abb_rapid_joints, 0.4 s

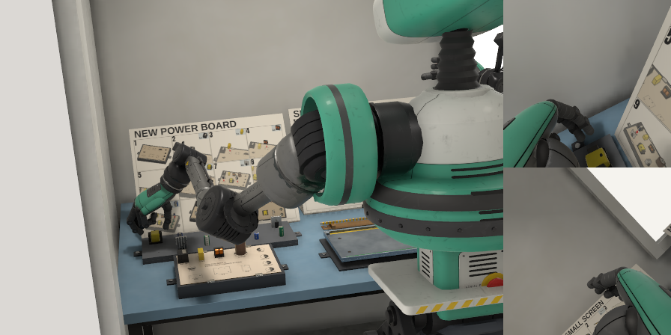R joints 19 16 5 133 33 -55 80, 528 -167 1207, 56 82 -5, 82 -56 11, 96, tips 15 -12 123, 21 106 124, 4 106 125, -13 107 122, -28 104 102. L joints 46 32 -13 60 -3 -82 91, 611 520 859, 26 0 -97, 1 -100 0, 47, tips 15 -15 125, 23 -78 125, 6 -77 125, -10 -40 66, -21 -39 60. Torso joints 275. Base. Camera -989 482 1505, 94 -13 -31, -16 -99 -6
T_ROB_R: MoveAbsJ [19.2,16.5,5.2,133.5,33.4,-54.8,79.7], vmax, fine, tool0;
T_ROB_R: g_MoveTo 96.0;
T_ROB_R: Set_thumb [15.0,-12.0,123.1];
T_ROB_R: Set_index [21.1,105.6,124.2];
T_ROB_R: Set_middle [4.0,106.3,125.3];
T_ROB_R: Set_ring [-12.5,106.7,121.6];
T_ROB_R: Set_little [-28.1,104.4,102.2];
T_ROB_L: MoveAbsJ [45.7,31.8,-13.4,59.9,-2.8,-81.6,90.5], vmax, fine, tool0;
T_ROB_L: g_MoveTo 47.2;
T_ROB_L: Set_thumb [14.7,-15.4,124.6];
T_ROB_L: Set_index [23.4,-77.6,125.4];
T_ROB_L: Set_middle [6.0,-77.5,125.2];
T_ROB_L: Set_ring [-9.6,-40.4,66.0];
T_ROB_L: Set_little [-21.3,-38.9,59.7];
Set_torso [275.5];
Set_base [0.0,0.0,0.0];

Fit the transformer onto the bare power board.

T_ROB_L: MoveAbsJ [45.2,30.7,-14.0,57.3,-4.0,-78.7,92.1], vmax, fine, tool0;
T_ROB_L: g_MoveTo 31.3;
T_ROB_L: Set_thumb [14.7,-22.8,124.6];
T_ROB_L: Set_index [23.4,-68.8,125.4];
T_ROB_L: Set_middle [6.0,-68.6,125.2];
T_ROB_L: Set_ring [-9.6,-40.5,66.2];
T_ROB_L: Set_little [-20.8,-39.0,59.3];
Set_base [0.2,0.0,0.0];
